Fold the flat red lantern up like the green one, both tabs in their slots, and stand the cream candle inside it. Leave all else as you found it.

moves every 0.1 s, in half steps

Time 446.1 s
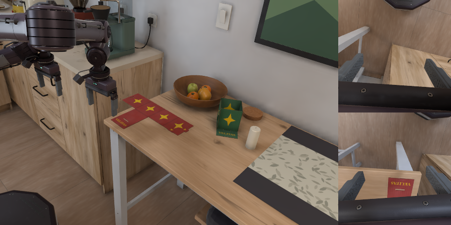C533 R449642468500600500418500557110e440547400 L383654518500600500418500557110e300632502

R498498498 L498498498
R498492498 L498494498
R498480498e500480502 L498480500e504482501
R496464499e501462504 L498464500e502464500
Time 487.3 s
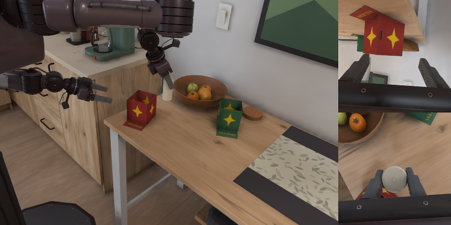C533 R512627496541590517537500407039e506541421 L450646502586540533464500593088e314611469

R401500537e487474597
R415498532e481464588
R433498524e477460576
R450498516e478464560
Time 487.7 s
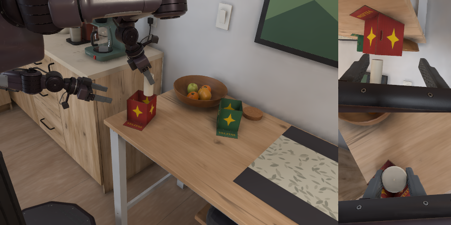C533 R492627504541590517538500407039e502534440 L450646502586540533464500593088e314611469

R466498511e482472541
R481498506e488482523
R492498500
hold
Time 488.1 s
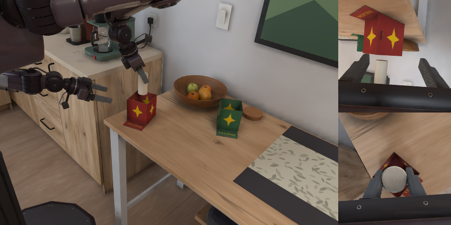C533 R486628506541590517537500407039e499530446 L450646502586540533464500593088e314611469

hold
hold
hold
R498498500
R500500502
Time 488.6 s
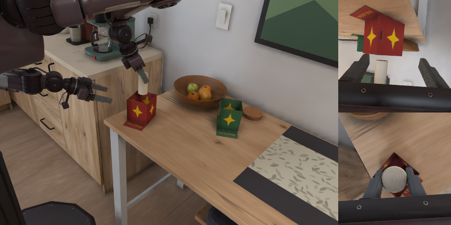C533 R486628506541590517537500407039e499530446 L450646502586540533464500593088e314611469

hold
R500498498
hold
hold
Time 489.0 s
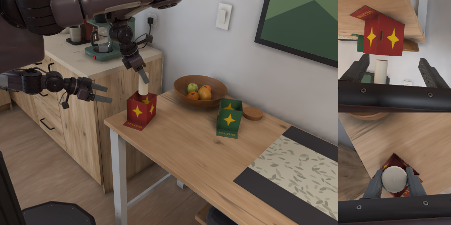C533 R487628506541590517537500407039e500530446 L450646502586540533464500593088e314611469

R498516500
R498538500
R498556500
R498570500
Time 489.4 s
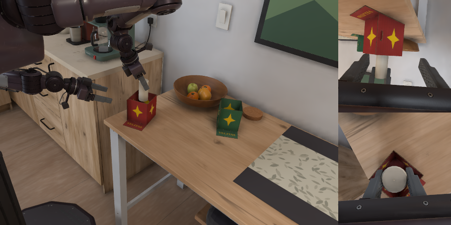C533 R487638506541590516537500407039e499534448 L450646502586540533464500593088e314611469

R498574498
R498572498
R496560499e491530518
R496546499
